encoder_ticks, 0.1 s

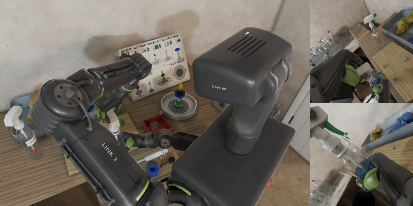R joints 4 14 -35 110 36 -22 66, 433 72 943, 11 99 -12, 99 -11 -2, 13, tips 14 28 121, 20 60 123, 4 52 124, -12 61 121, -27 87 109. L joints 125 7 -109 98 99 -102 144, 444 38 1119, 5 -3 -100, -47 -88 0, 22, tips 19 -27 124, 22 -65 126, 4 -63 125, -12 -61 121, -27 -60 109. Torso joints 452. Base. Camera -39 350 1694, 48 -55 -68, -75 -67 1
2093,2209,1652,3298,2452,1794,2798,13,14,28,121,20,60,123,4,52,124,-12,61,121,-27,87,109,3468,2122,807,3161,3175,891,3690,22,19,-27,124,22,-65,126,4,-63,125,-12,-61,121,-27,-60,109,452,0,0,2048

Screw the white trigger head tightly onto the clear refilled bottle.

2093,2207,1656,3304,2446,1782,2800,0,18,54,113,20,45,119,4,44,121,-12,59,120,-27,87,109,3470,2121,808,3158,3177,888,3687,7,19,-58,112,20,-45,119,4,-54,121,-12,-57,119,-27,-59,109,452,0,0,2048
